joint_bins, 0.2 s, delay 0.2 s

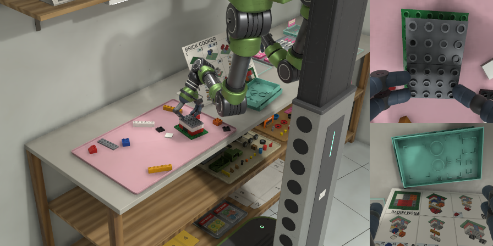R joints 16 7 115 -38 -102 -126, 466 -401 996, 0 0 -100, -9 100 0, 126, tips 0 -75 146, 12 74 147, -12 74 147. L joints -32 10 83 -40 -105 -77, 478 62 836, 0 3 -100, 21 98 2, 47, tips 0 32 127, 12 -32 130, -12 -31 130. Torso joints 700. Base. Camera -833 1528 2034, 57 -63 -53, -74 -68 1

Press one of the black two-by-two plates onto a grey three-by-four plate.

128 128 128 128 128 128 255 128 128 128 128 128 128 128 128 128 128 122 144 127 126 133 100 128 129 130 128 127 130 128 126 129 128 128 128 128
